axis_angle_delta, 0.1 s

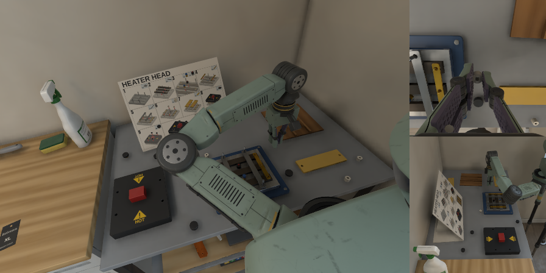R 589 -112 933, 0 -1 -100, 0 -100 1, 13. Base. Camera 160 205 1459, 71 -10 -69, -25 -96 -11

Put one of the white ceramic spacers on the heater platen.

position: 1.1 5.2 0.8; rotation: 0.97 0.25 0.03 0.5; gripper: 0.9
base: 0.0 0.0 0.0
